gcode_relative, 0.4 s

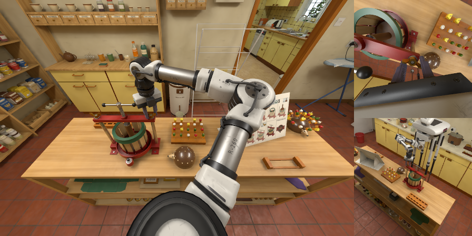R 680 127 279, 0 0 -100, 53 -84 0, 35. Base. Head 0 44. Camera 252 0 667, 72 0 -69, 0 -100 0

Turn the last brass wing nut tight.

G91 G1 X0.0 Y0.0 Z0.0 A0.0 B0.0 C0.0 S49.8
